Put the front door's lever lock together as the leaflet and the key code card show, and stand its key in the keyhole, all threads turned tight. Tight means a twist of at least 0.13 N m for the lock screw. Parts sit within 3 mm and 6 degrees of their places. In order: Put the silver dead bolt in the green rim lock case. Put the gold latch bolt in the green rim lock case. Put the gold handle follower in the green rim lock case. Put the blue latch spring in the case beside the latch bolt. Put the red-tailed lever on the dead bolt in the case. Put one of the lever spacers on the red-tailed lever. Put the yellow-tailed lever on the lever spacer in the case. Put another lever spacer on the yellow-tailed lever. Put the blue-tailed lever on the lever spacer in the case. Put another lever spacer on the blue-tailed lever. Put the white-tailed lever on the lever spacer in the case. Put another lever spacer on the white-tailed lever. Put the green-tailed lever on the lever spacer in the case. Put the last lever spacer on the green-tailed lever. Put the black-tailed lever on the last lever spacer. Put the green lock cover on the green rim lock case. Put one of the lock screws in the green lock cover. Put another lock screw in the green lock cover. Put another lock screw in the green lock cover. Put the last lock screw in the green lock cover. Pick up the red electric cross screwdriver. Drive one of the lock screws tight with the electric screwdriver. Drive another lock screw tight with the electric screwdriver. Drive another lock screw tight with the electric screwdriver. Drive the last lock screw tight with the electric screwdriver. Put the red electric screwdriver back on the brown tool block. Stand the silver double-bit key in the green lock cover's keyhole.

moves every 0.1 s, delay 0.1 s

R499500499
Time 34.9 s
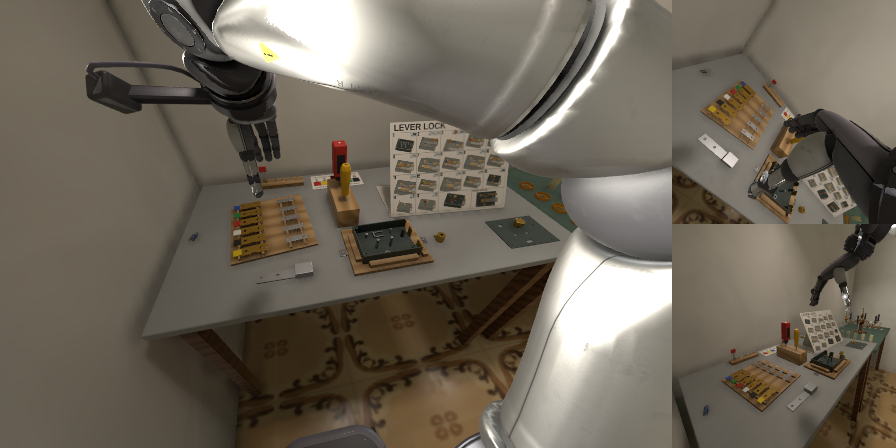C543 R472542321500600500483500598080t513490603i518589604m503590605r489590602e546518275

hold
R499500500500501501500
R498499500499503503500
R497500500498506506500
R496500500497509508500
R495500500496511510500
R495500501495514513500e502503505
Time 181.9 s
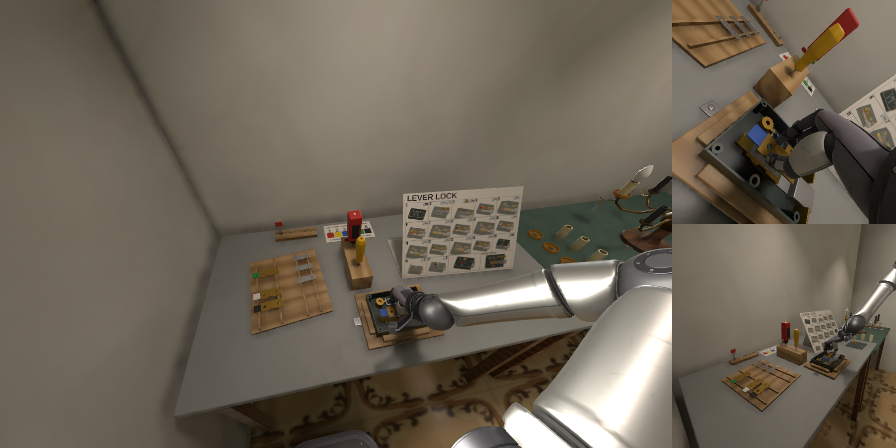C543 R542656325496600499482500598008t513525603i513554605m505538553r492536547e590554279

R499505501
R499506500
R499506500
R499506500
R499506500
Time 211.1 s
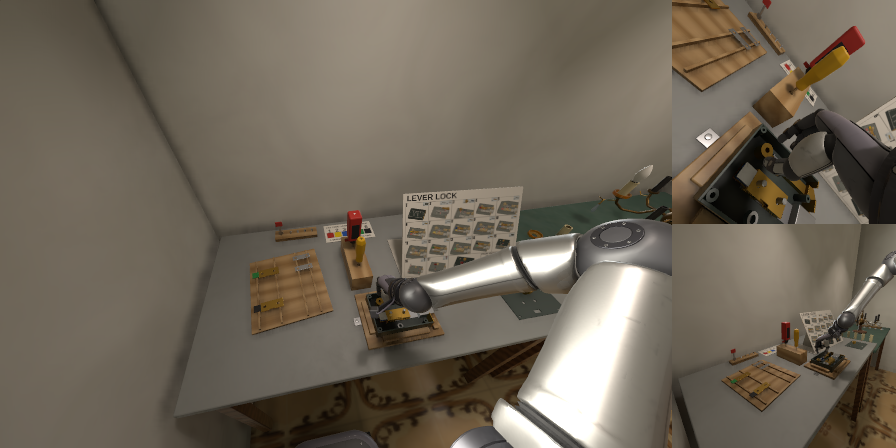C543 R532652331497600497482502598015t513520604i513559605m505536562r492533556e578550289

R438491533501497500500e441494528
R439494534501497500500e439498524
R440501536501497499500e438505521
R441507537501496499500
R443512538501496499500
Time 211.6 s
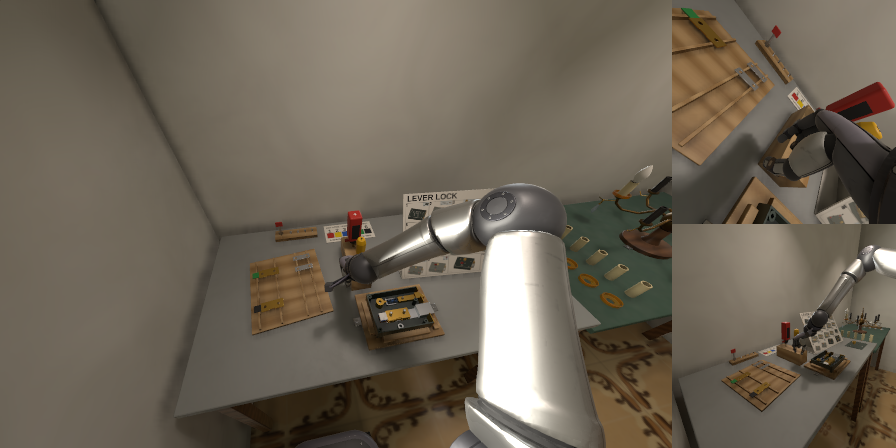C543 R504650348498600498478501597015t513520604i513559605m505536563r492533556e552548301

R444515538501497499500
R445519538502497499500
R446521537e445541504
R454522532502498500500
R464521525501498500500
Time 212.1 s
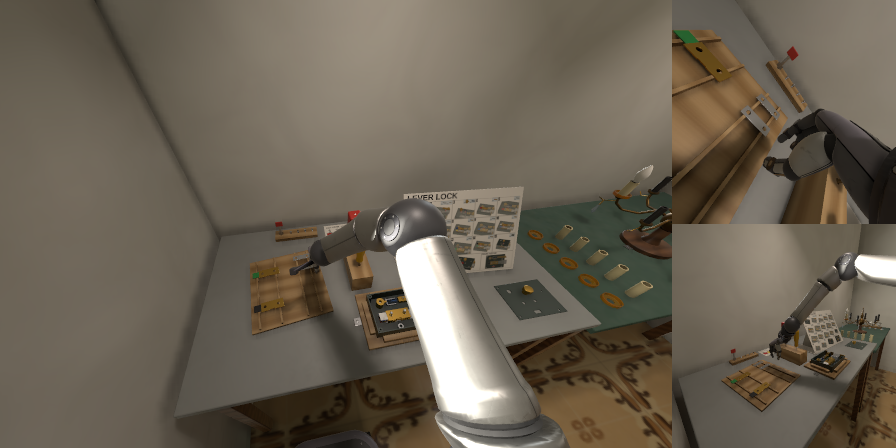C543 R480657365500600499473501596015t513520604i513559605m505536563r492533556e524560306

R480515516
hold
hold
hold
hold
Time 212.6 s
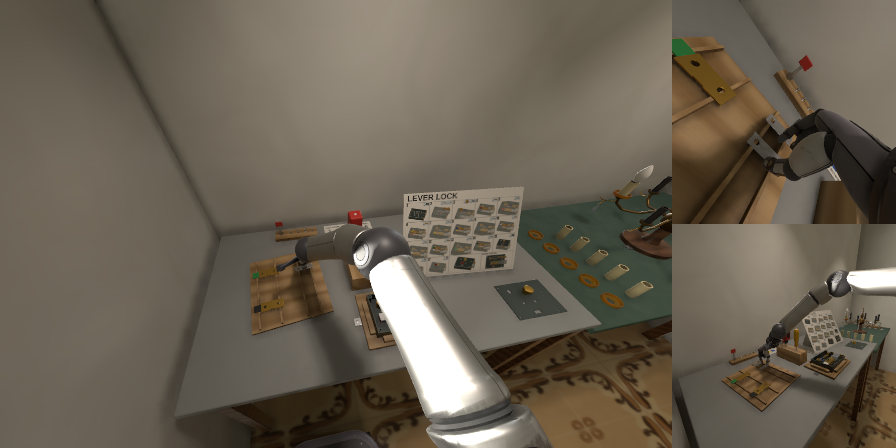C543 R470663371500600500471500596015t513520604i513559605m505536563r492533556e518572306

hold
R500499499
R500501499t500504500i500494500
R499505499
R499509499500499500500t500504500i500495500
R499509499i501496499
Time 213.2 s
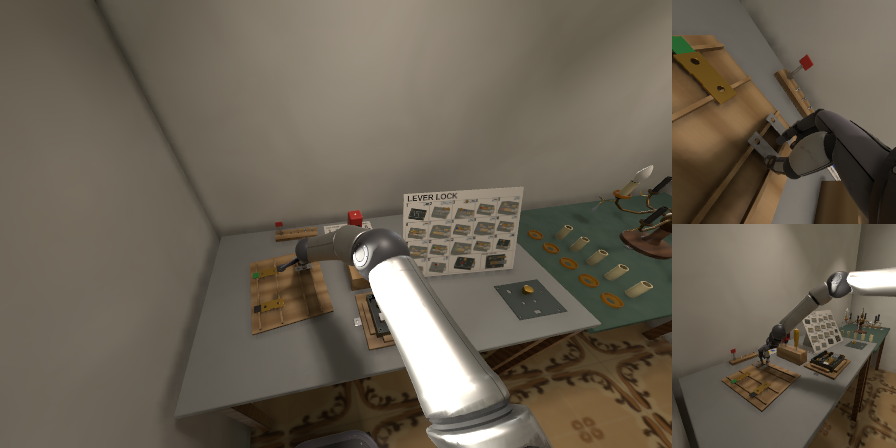C543 R470664372500600500471500596011t513522604i513555606m505536563r491533556e517573306

R500507499t500507499i501493498m500500498r500501498
R500505499t499500500i500499500m500501500r500501500
R500504499t500503499i500496499m500500499r500500499
Rt500498501i499504501m500500501r500500501
Ri499505501
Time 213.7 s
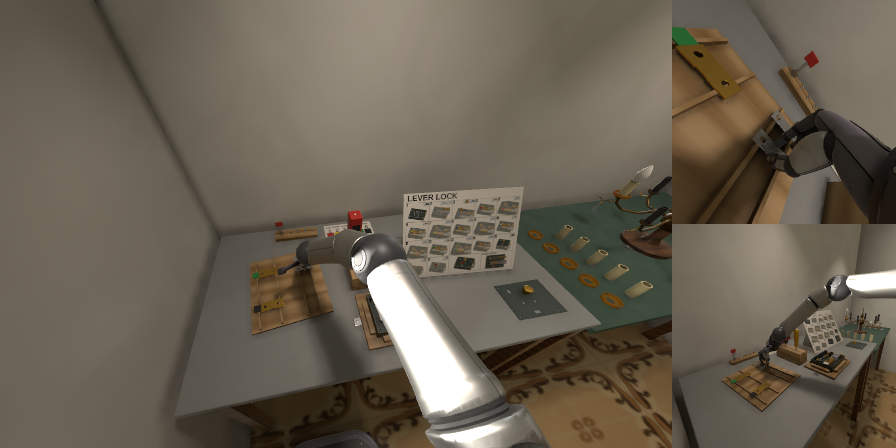C543 R470667372500600500471500596004t513526604i513549604m505537562r491534555e517576307

Ri499506501
Ri499506501
Ri499505501
hold
Ri500499500
hold
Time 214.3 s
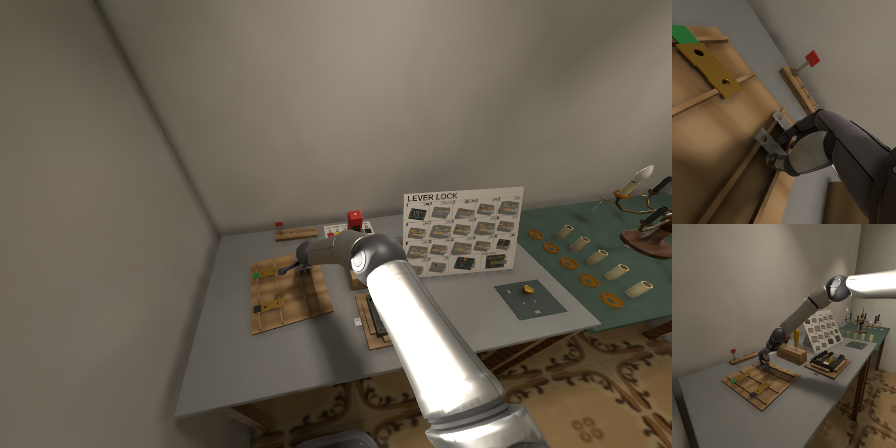C543 R470668371500600500471500596009t513525605i512556606m505536563r491534556e517576306

Rt500507500i501493500
hold
Rt500503499i500497499
Rt501506497i501494497m500500499r500500499
Rt501508497i501492497m500500497r500500497
hold
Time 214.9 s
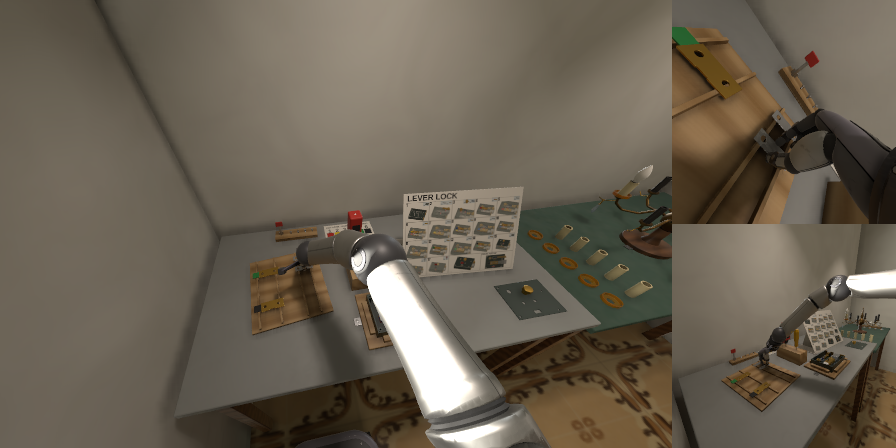C543 R470667372500600500471500596004t513527605i513552605m505536562r491534555e517576307

Rt500506499i501494499m500500497
Rt500507498i501493498m500500497r500500498
Rt500508498r500500498
Rm500500497r500500498
R499500499
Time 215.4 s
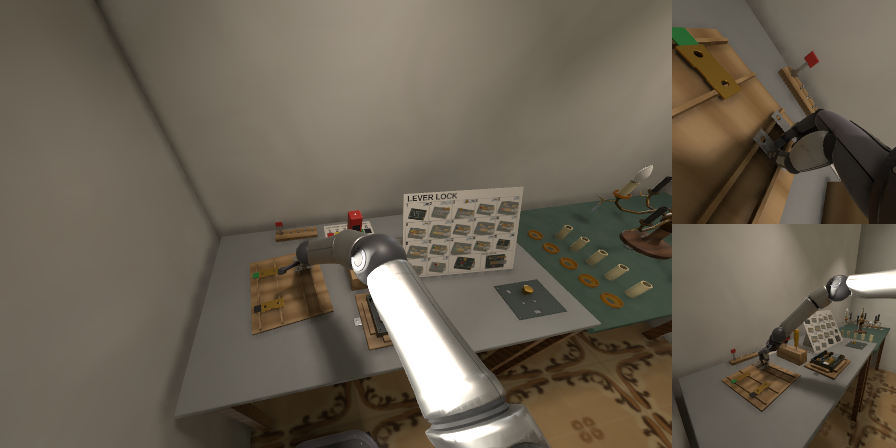C543 R470667372500600500471500596000t513531604i513549605m505537557r492534551e517576307

R499498499m500500497r500500498
R500494499
R500490499
R505484493501500500500m500501498r500501498
R515481482
R529482468
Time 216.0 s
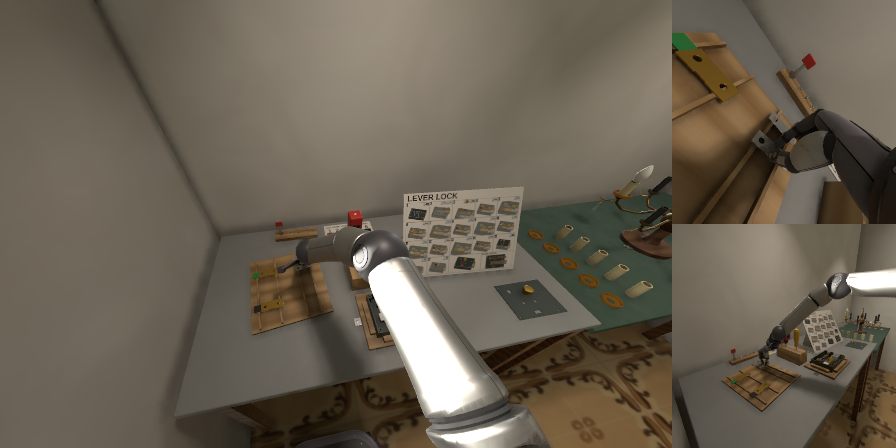C543 R470664371500600500471500596000t513531604i513549605m505537554r492534549e518573306

R542488456e537459500
R548493448r500501499e556470502
R550496446e565481501
R551493448e565484496
R553489453499501501500e565484490
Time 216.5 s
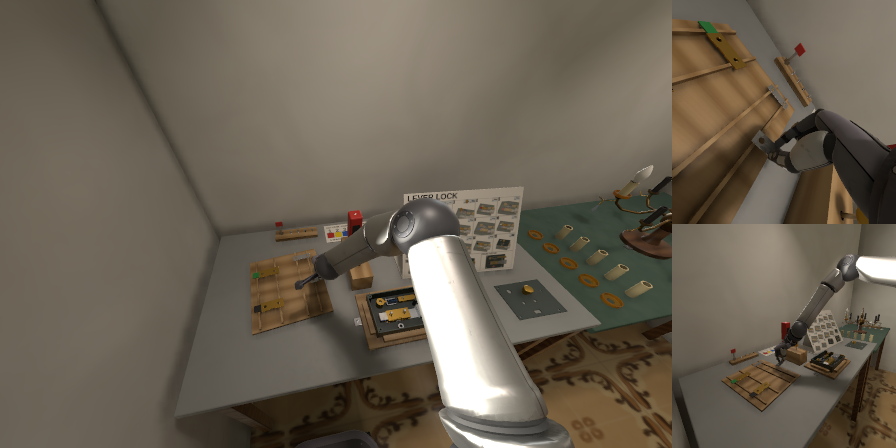C543 R485660356501600501471500596000t512531604i513549605m505538553r491536547e534557306

R558486460499502502500
R563486467499504502500
R567488472499505503500
R568491474499506503500
R568494474499506504500e568500455
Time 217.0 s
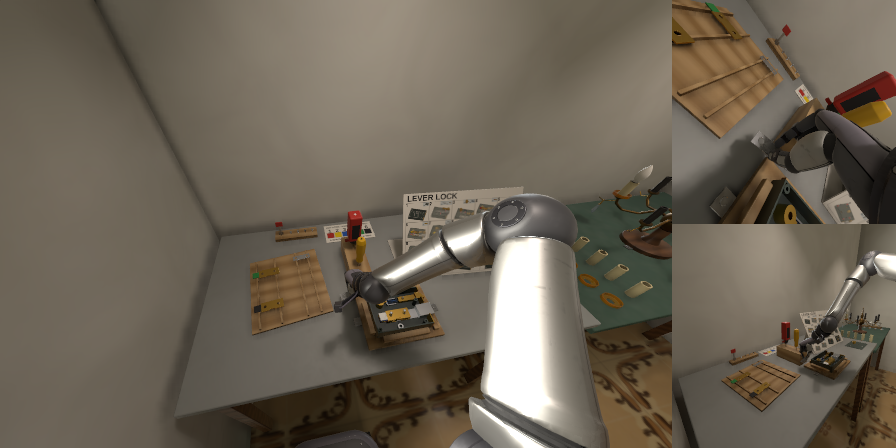C543 R513655337497600500474499597000t512531604i513549605m505538553r491536547e563551299

R567497474499505503500e564504449
R559503476499504503500
R547509481499503502500
R531511487499502501500
hold
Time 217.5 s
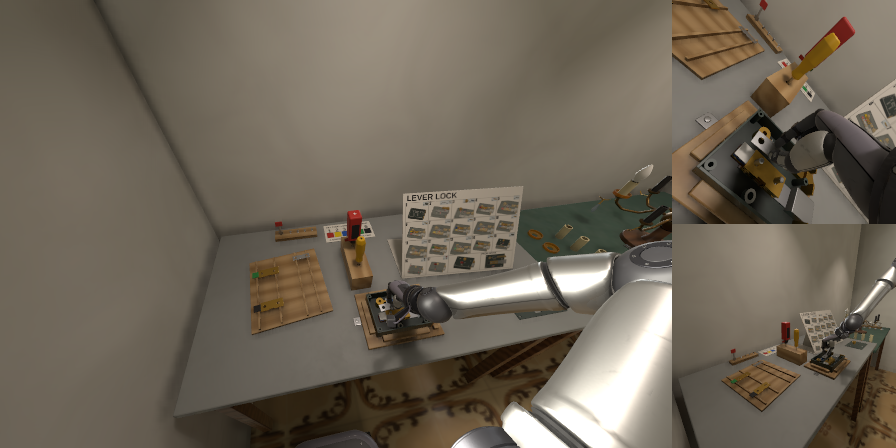C543 R541654327492600500481499598000t512531604i513549605m505538553r491536547e589553279

R505503498
hold
hold
hold
hold
R499499501
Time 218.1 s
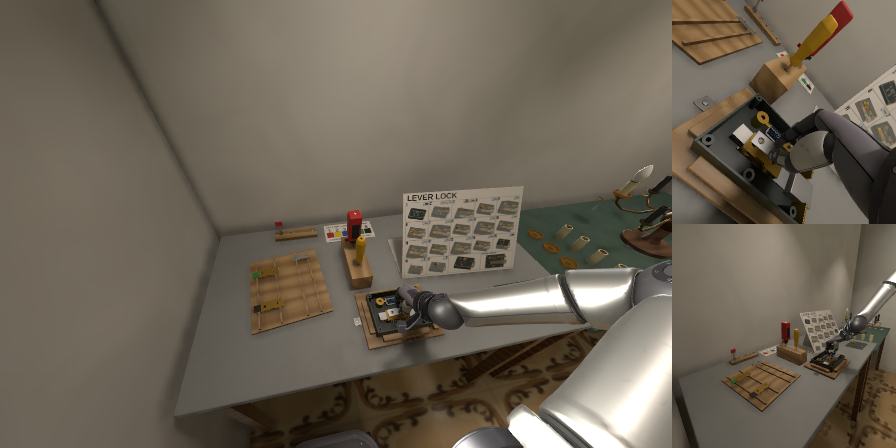C543 R545656325492600499482499598000t512531604i513549605m505538553r491536547e592554276

hold
hold
hold
R499500500500501500500
R499501501499503502500
R500502501499505503500
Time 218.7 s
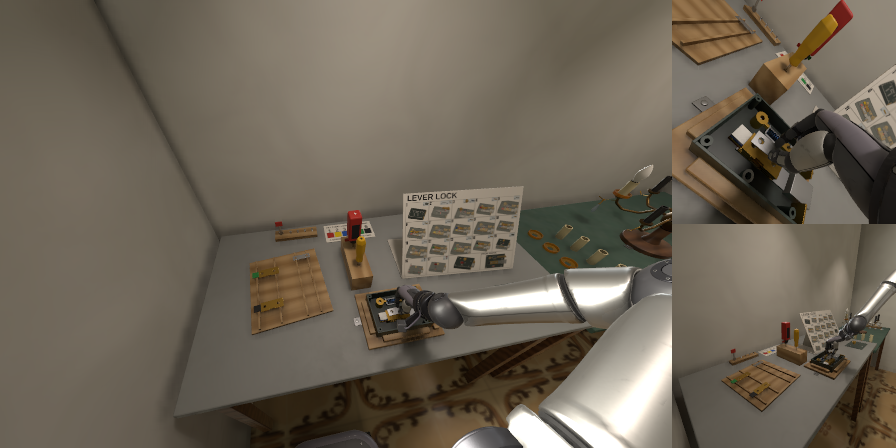C543 R545656326492600499482499598000t512531604i513549605m505538553r491536547e592554276

R500503501499505503500
R500505500
R499506500
R499506499
R499506500
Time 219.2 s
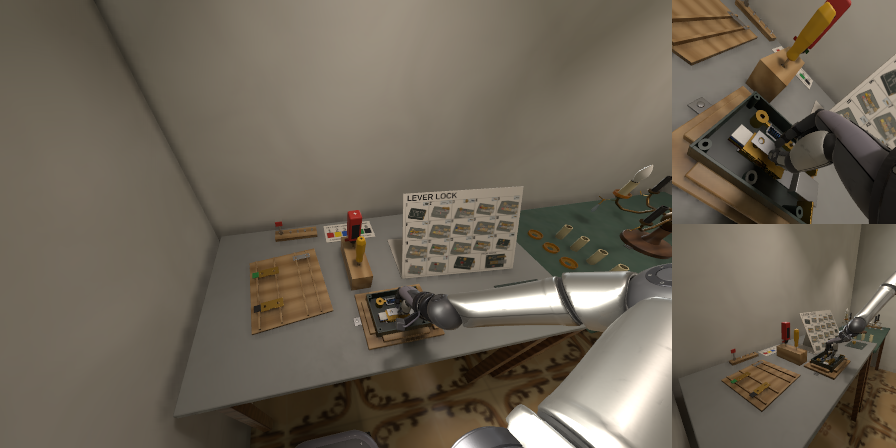C543 R545658326488599498488500599000t512531604i513549605m505538553r491536547e593557276

R499507500
R499507500
R499506500
R499504499
hold
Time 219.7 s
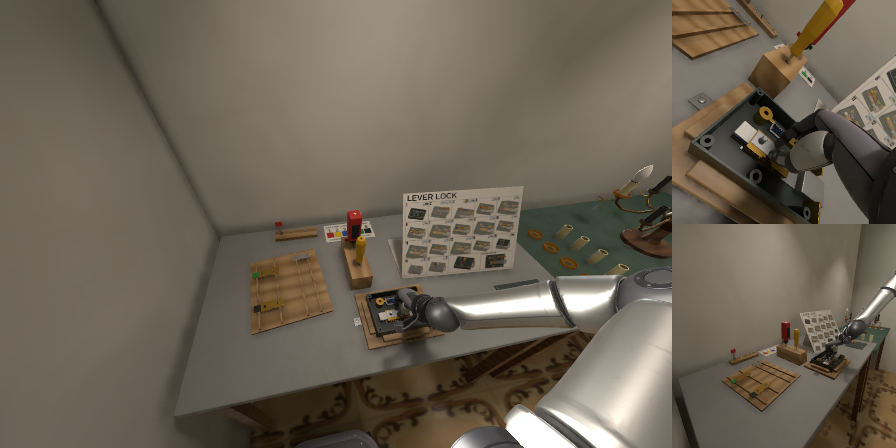C543 R545661326488599498488500599000t512531604i513549605m505538553r491536547e593560277

hold
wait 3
Rt501506498i501494498
Rt501500499i500499499m500500502r500499503
Rt501493500i500506500m500499506r500499504
Rt500490501i499509501m500499508r500497506
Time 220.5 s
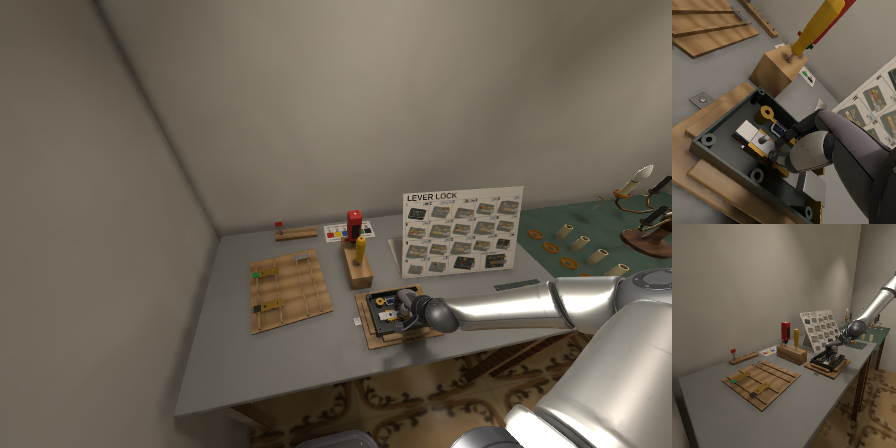C543 R545662326488599498488500599000t512530604i513549605m505538553r491536547e593561277

Rt500490501i499509501r500498506
Rt500494500m500500504r500499505
Rt500498500
hold
R499498500
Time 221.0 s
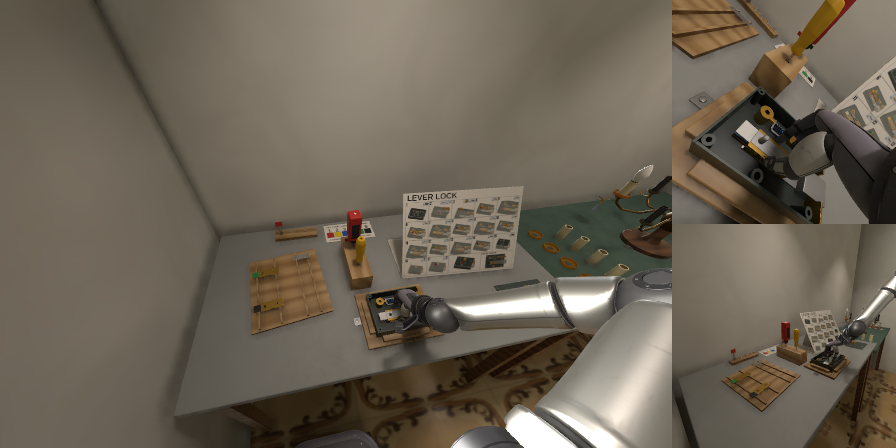C543 R545662326488599498488500599014t513520604i513558605m506537562r492534555e593560277

R499494500
R499489500
R499484499
R493480501
R479476505500499499500e486479508
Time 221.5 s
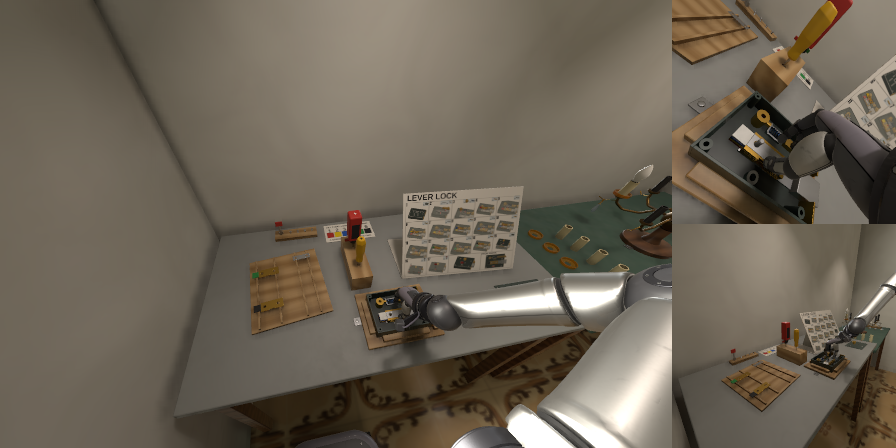C543 R545658326488599498488500599014t513521605i513559605m506537562r492534556e593557276

R462478510e475481522
R445484515501498498500
R433492518501497498500
R427497519501496498500
R425499519500496498500
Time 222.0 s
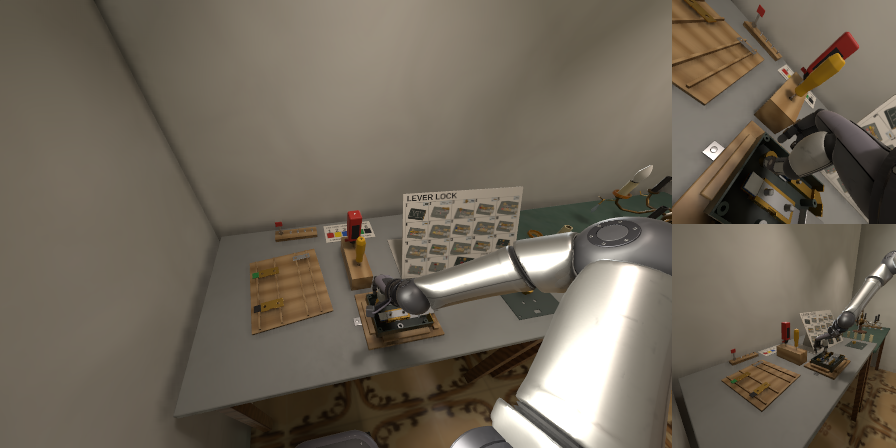C543 R526651332491600499485500599014t513521605i513559605m506537562r492534556e580550287

R425499517500496498500e432499534
R429499516501496498500
R438500514
R454500511
R473500506
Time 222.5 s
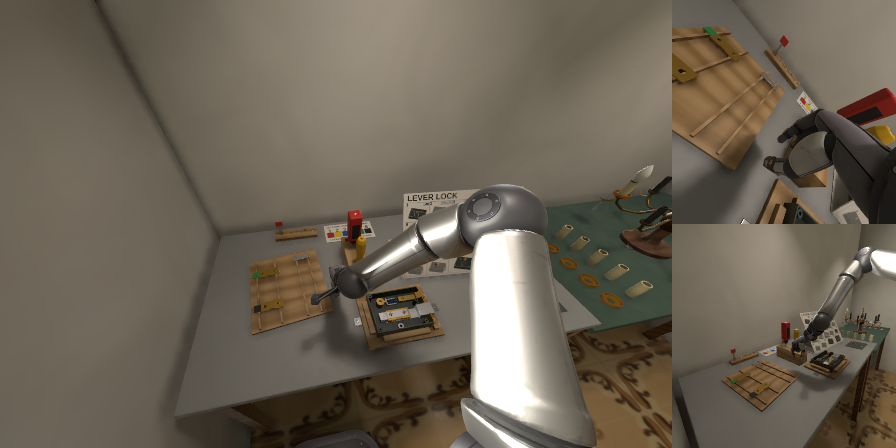C543 R496651339494600499480500598014t513521605i513559605m506537562r492534556e552549302

hold
hold
R500499499
hold
hold
hold
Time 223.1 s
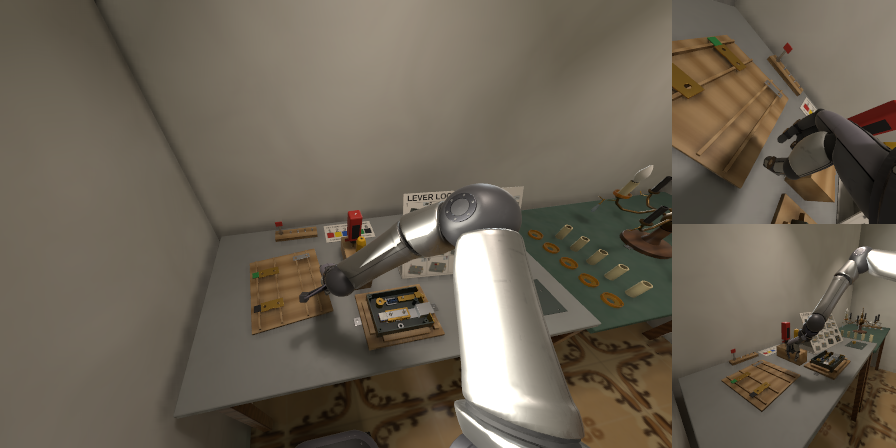C543 R491651340494600499480499598014t513521605i513559605m506537562r492534556e545550303

hold
R500499498
hold
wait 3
B508500500
B520501500
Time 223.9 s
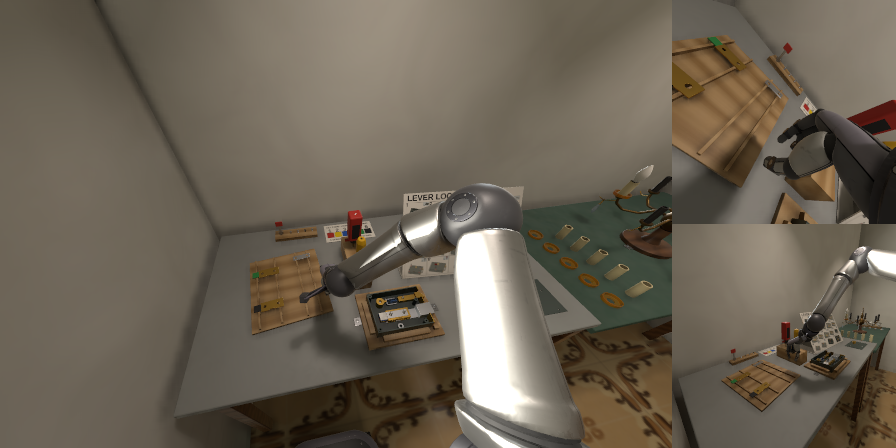C543 R492651340494600499480499598014t513521605i513559605m506537562r492534556e546550303

B529501500
R498503505 B526501500
B514501500
hold
hold
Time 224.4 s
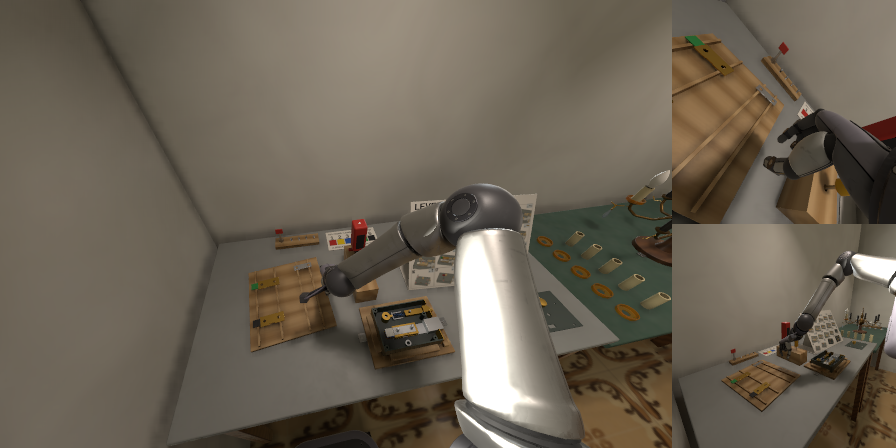C544 R492652339494600499480500598014t513521605i513559605m506537562r492534556e546550300

hold
hold
hold
hold
hold
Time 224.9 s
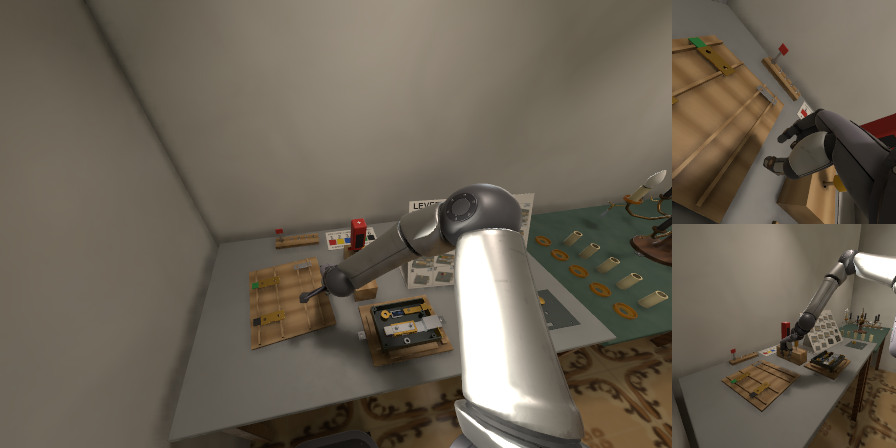C543 R492651340494600499480499598014t513521605i513559605m506537562r492534556e546550303

hold
R484500503
R466502509500499499500
R446505514500498498500
R433506516501497498500e440514502
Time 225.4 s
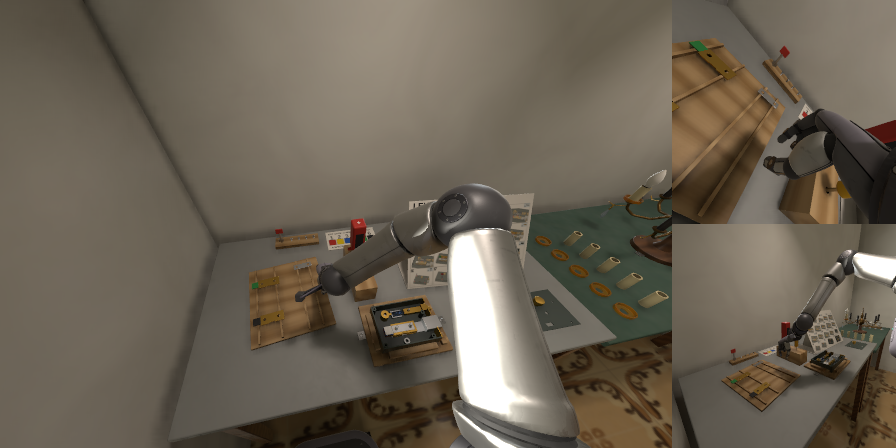C543 R487651342494600499480499598014t513521605i513559605m506537562r492534556e540550304

R426507517501496498500e437521499
R424508517501496498500e439529496
R424509517501496498500e441537493
R427510517501496498500e448545491
R437516514501496498500e459552490
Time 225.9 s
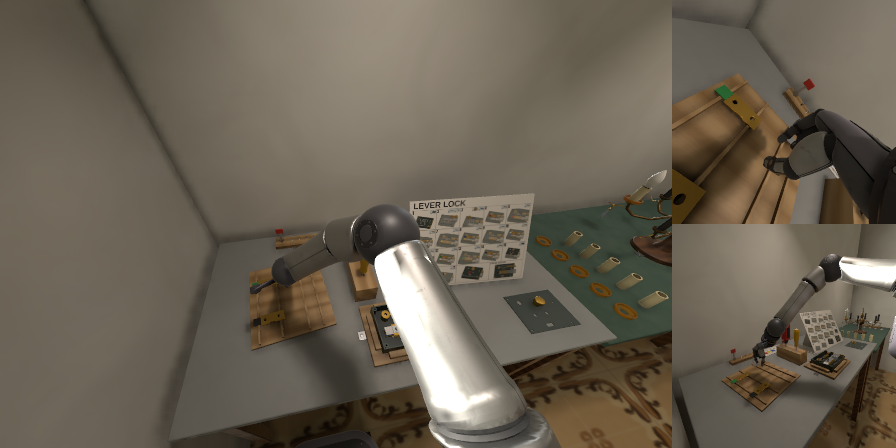C543 R457655350498600500475500597014t513521605i513559605m506537562r492534556e514560303

R452521511
R473517507
R489509504
Re501510501
R501500500
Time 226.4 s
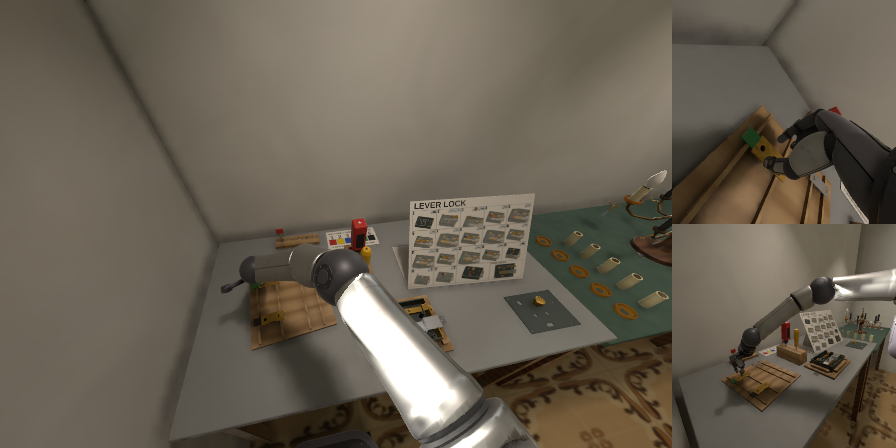C543 R438662354500600500471500596014t513521605i513559605m506537562r492534556e502578299

hold
hold
R500504500
R500508500
R500510499
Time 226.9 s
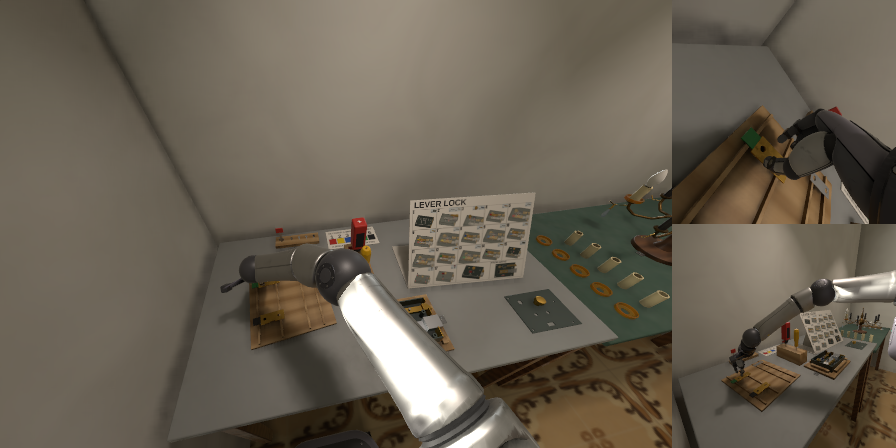C543 R438661354500600500471500596014t513521605i513559605m506537562r492534556e502579300

R500509499
R500507499e502511501
R500505499
hold
hold
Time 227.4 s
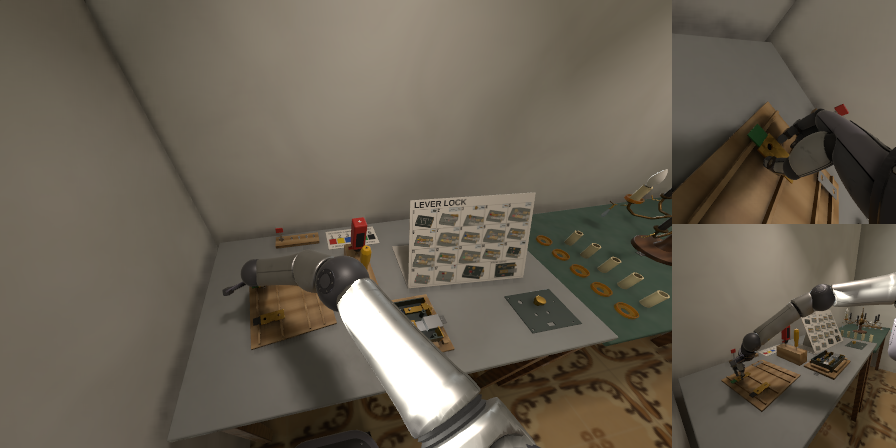C543 R438665354500600500471500596014t513521605i513559605m506537562r492534556e502583300

hold
Rt500506500i500496500
Ri500495500
Rt500504500i500499500
Rt501506499i501494499
Rt501510497i502490497m500500498r500500498
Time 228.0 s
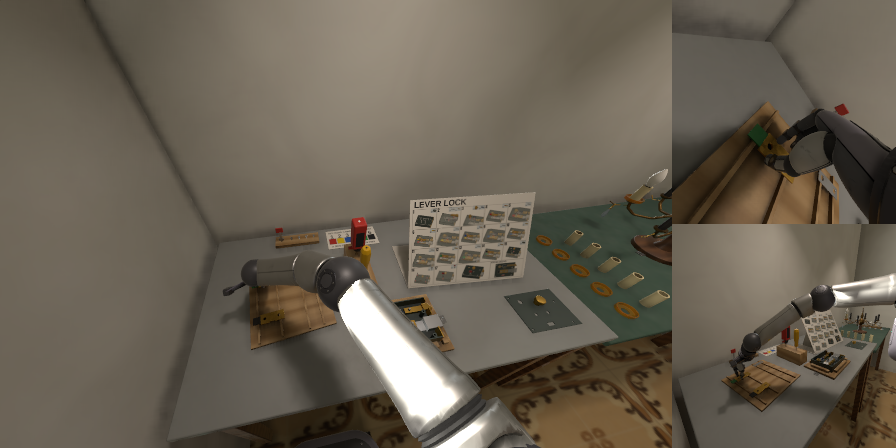C543 R438665354500600500471500596010t513524605i512556605m506537562r492534556e502583300

Rt501511497i502489497m500500497
Rr500500497
Rm500500497
Rm500500497r500500498
Rr500500498
hold
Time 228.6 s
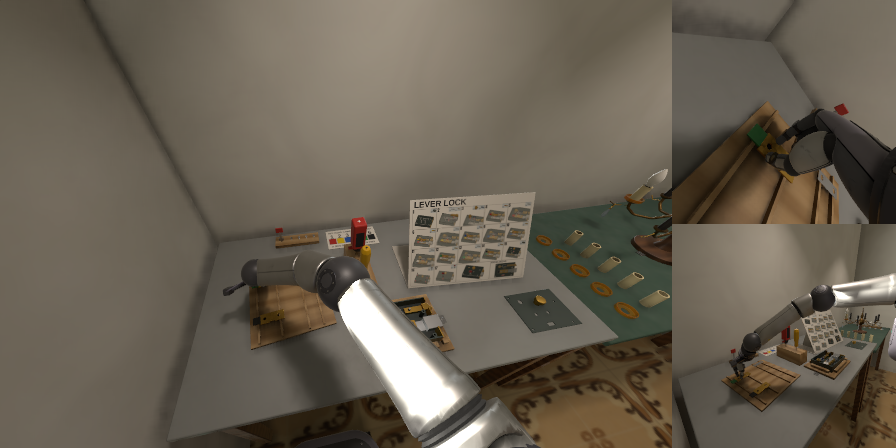C543 R438665354500600500471500596007t513526604i513554605m506537557r492534552e502583300

R500499499m500500497r500500498
R500496499
R500492499r500501498
R500486499m500501498r500501498
R504477495
R509467490
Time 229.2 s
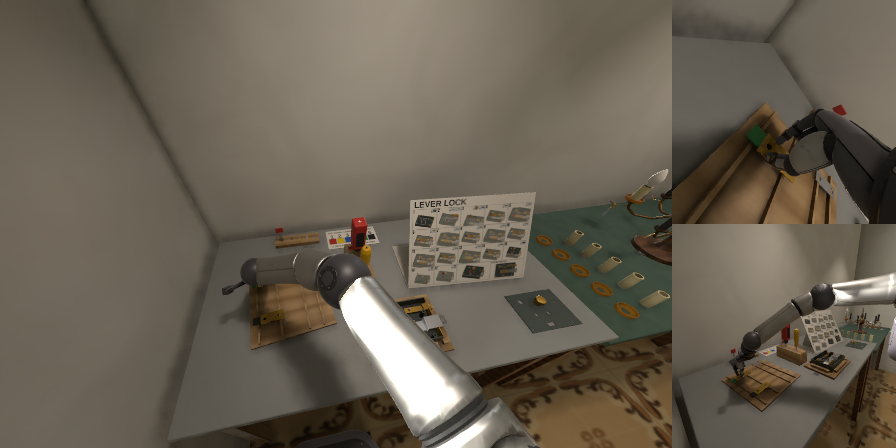C543 R438664354500600500471500596007t513526604i514554605m506537554r492534549e503581300

R518463479r500501499
R525463470
R527469468
R524476471
R515485481
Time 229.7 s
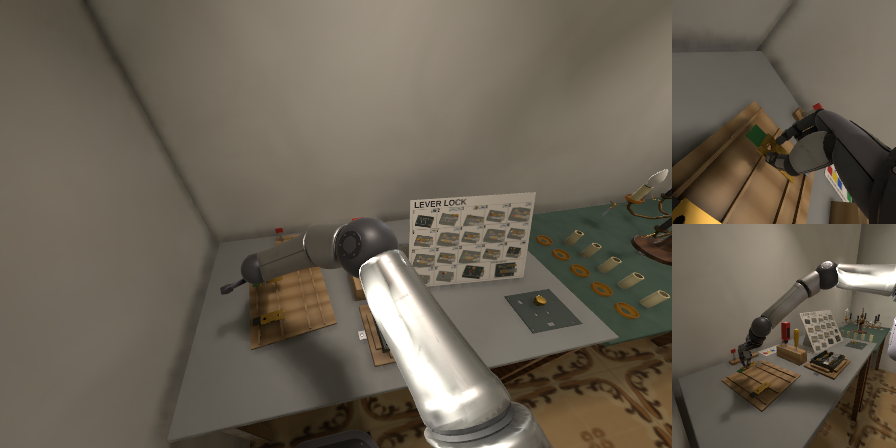C543 R446649346500600501471499596007t513526605i514554605m506538553r491536548e512562303

R507493491499500499500
hold
R500500499
hold
B500500499
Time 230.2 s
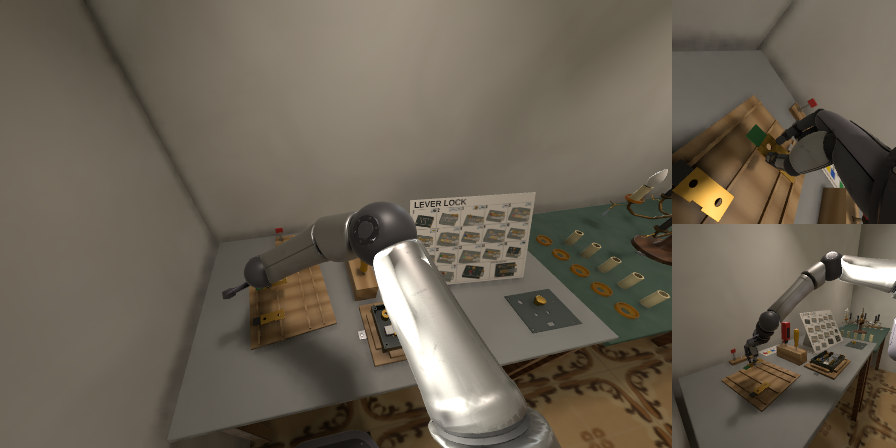C543 R450645341500600500471500596007t513526605i514554605m506538553r491536547e515556302

B502502492
B506506478
B511510462
B515513448
B518515438
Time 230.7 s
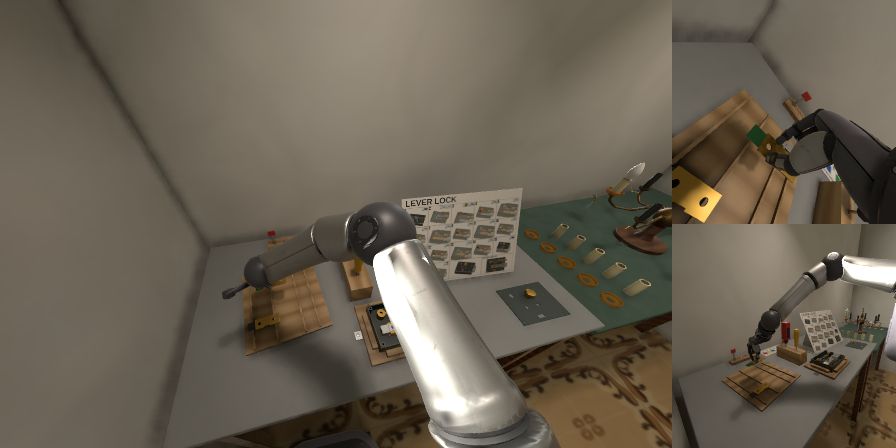C543 R449645341500600500471500596007t513526605i514554605m506538553r491536547e515556303

B520517432
B520517430
B519517432
B517515438
B515513448
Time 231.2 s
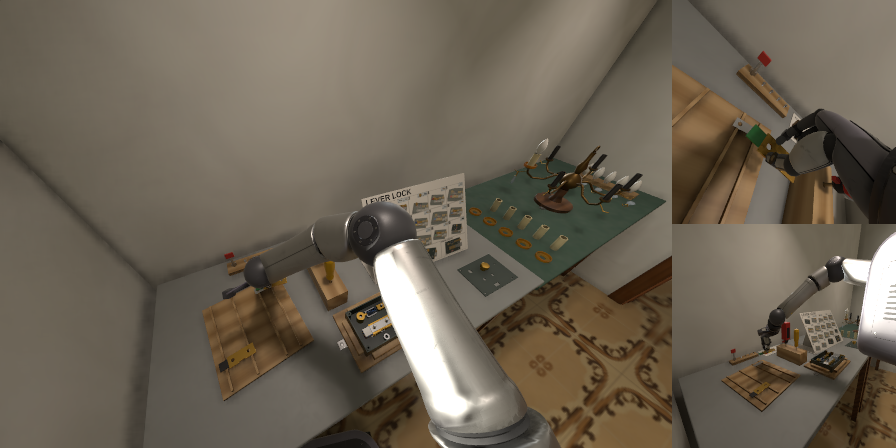C543 R450646341500600500471500596007t513526604i514554605m506538553r491536547e515556302

B511509462
B506506477
hold
hold
hold
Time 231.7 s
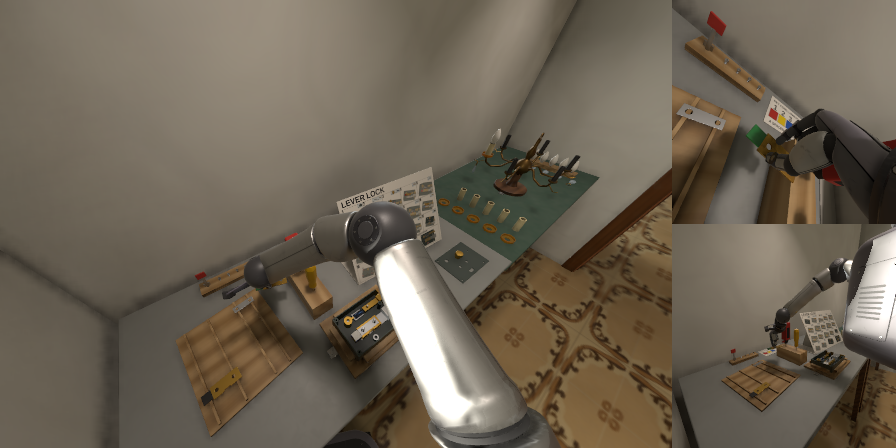C543 R450646341500600500471500596007t513526604i514554605m506538553r491536547e515556302

hold
hold
hold
hold
R505486491500499500500
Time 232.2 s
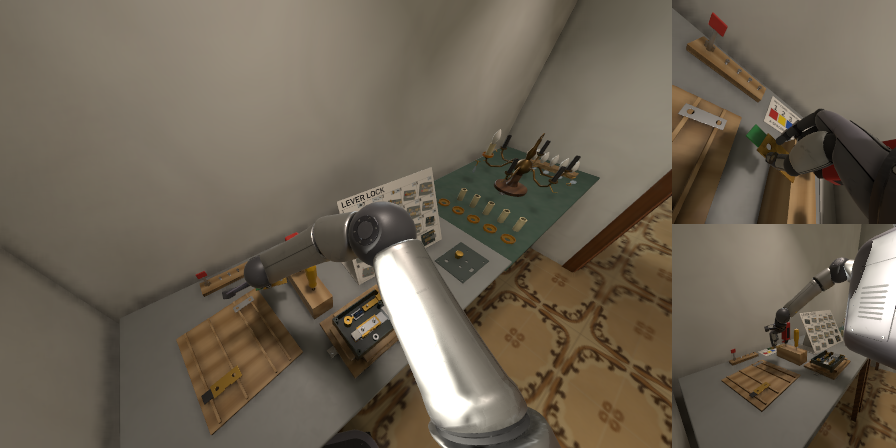C543 R450646341500600500471500596007t513526604i514554605m506538553r491536547e515556302

R512474481500497500500
R524465467500494501500
R534464455499492501500
R544468449499490502500
R551474451499489502500
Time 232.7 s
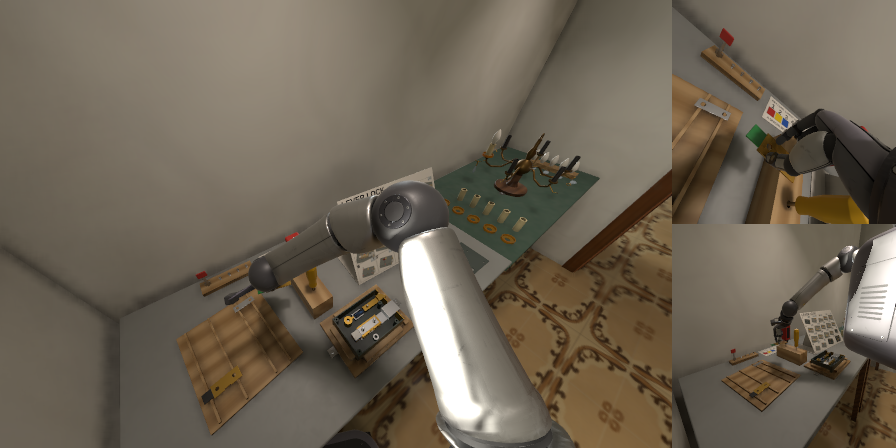C543 R456636332500600500466500594007t513526604i514554605m506538553r491536547e524545300

R560485462499488501500e566479487
R567497477499488501500e573493489
R569512494499488501500e574509492
R567524508498489501500e570520493
R565533512499491501500
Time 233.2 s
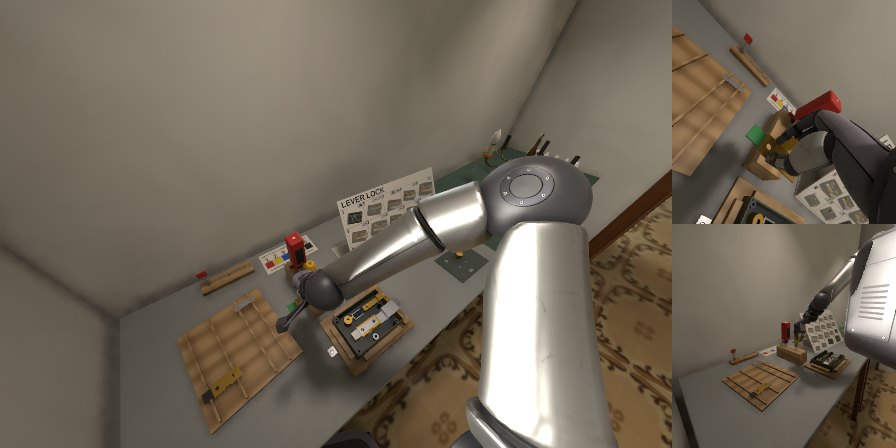C543 R482631319497600499450499587007t513526605i514554605m506538553r491536547e552537295

R563538508499494500500
R562539495
R559538484
R548534478
R535529479500500500500
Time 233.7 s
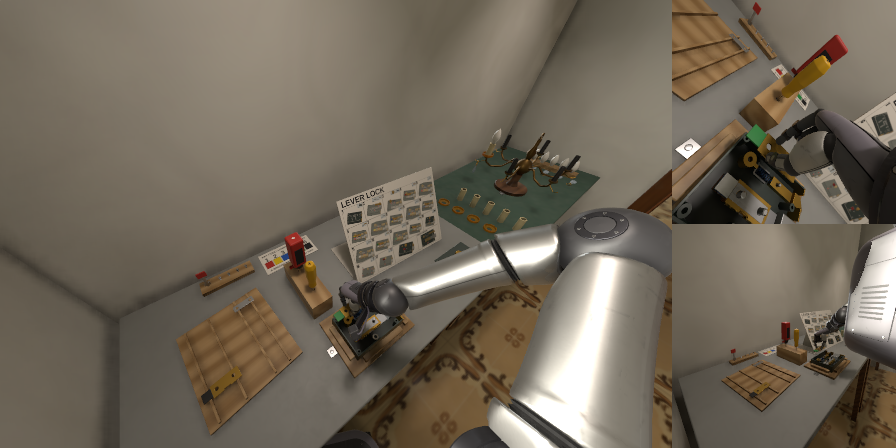C543 R510646319496600497443500582007t513526604i514554605m506538553r491536547e579551289

R519519485
hold
hold
hold
hold
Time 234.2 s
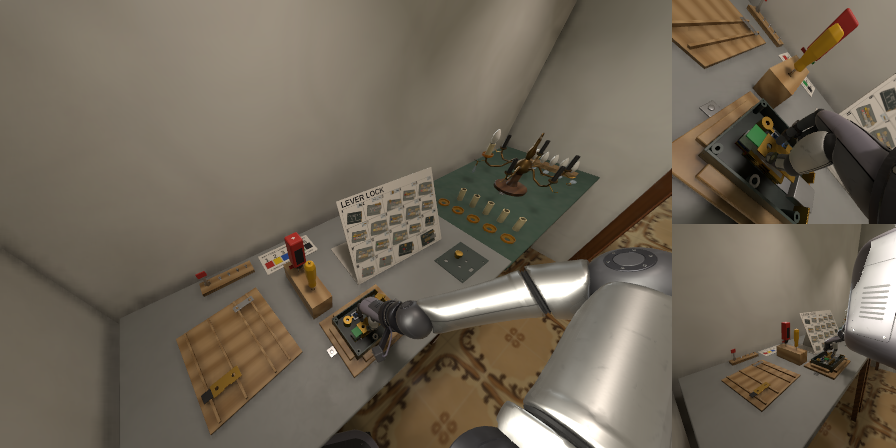C543 R519654314496600497442500582007t513526604i514554605m506538553r491536547e588559284

hold
hold
R499499501
hold
hold
hold
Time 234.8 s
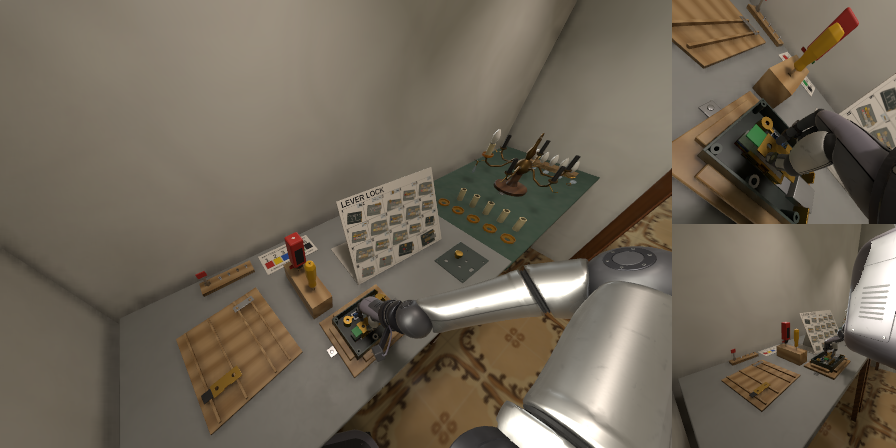C543 R519654314496600497443500582007t513526604i514554605m506538553r491536547e588559284

hold
R499501500501501499500
R499503500501502499500e502507501
R499505499501502499500e502509501
R499505500e502508501
R499506499
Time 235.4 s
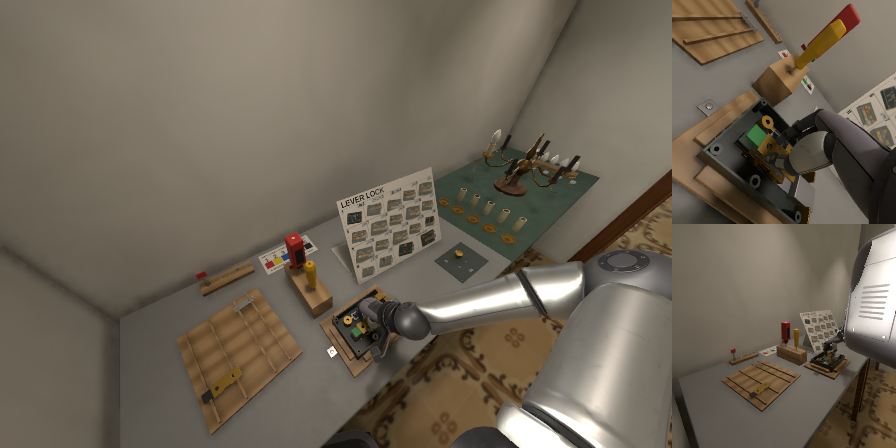C543 R519656314497600498444500583007t513526604i514554605m506538553r491536547e588561284

R499506500
R499507500
R499507500
R499506499
R499504499
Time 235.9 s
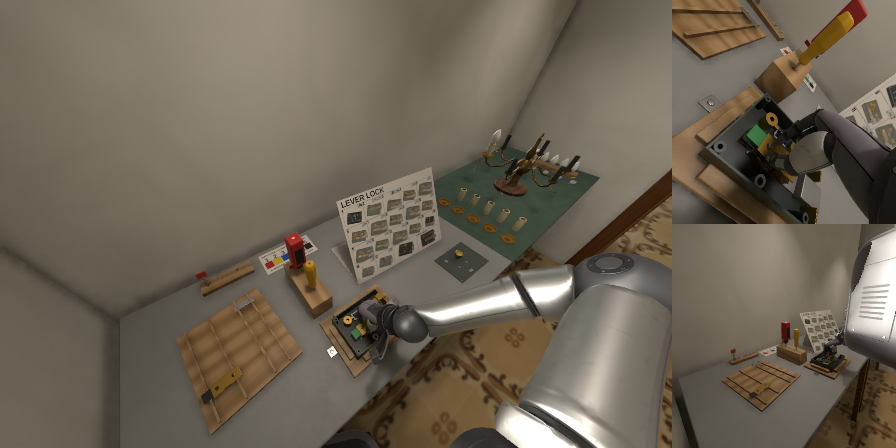C543 R519659314497600498444500583007t513526604i514554605m506538553r491536547e588564285

hold
hold
hold
Rt500509497
Rt500504499i500495499m500499503r500499502
Rt500497500i500501500m500498506r500499504
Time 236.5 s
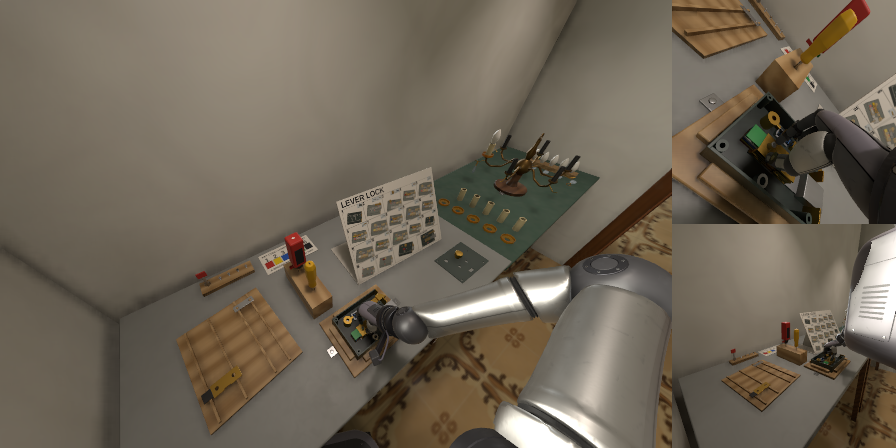C543 R519660314497600498444500583007t513526604i514554605m506538553r491536548e588565286

Rt500494500i499504500m500500505r500500506
Rt500493500i499505500m500500504r500499505
Rt500495500i499504500r500499504
Rt500498500m500500502
hold
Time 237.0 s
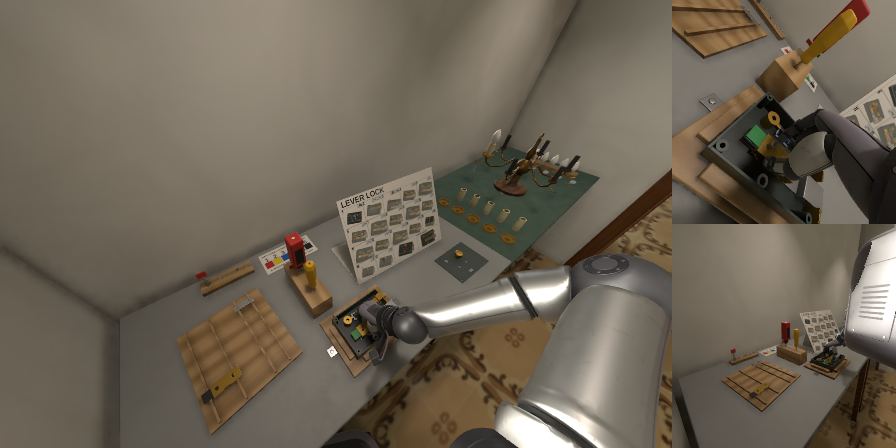C543 R519660314497600498444500583015t513520604i512559605m506537559r492534555e588565286

R499498500m499500502r500500501
R499495500
R499491500m500500502
R499487499
R493484500m500500501
R476481503500497499500
